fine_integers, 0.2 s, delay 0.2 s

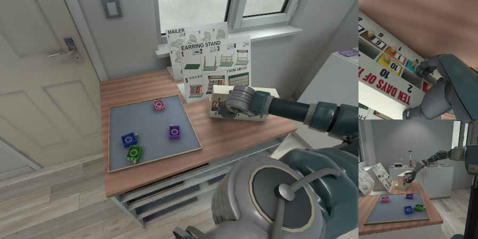R 276 -624 945, 54 -80 -25, -14 21 -97, 75, tips 14 5 126, 24 96 125, 6 94 127, -10 40 67, -22 39 59. Base. Head -50 48. Camera 100 -66 1421, 43 -51 -74, -77 -64 0
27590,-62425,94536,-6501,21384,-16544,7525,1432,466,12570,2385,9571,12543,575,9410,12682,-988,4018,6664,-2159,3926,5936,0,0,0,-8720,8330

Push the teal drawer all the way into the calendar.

26394,-60502,96046,-7163,23929,-13852,6692,1525,1164,12517,2383,9430,12541,586,9441,12507,-991,4031,6669,-2121,3950,5853,-7,4,-3,-8715,8331
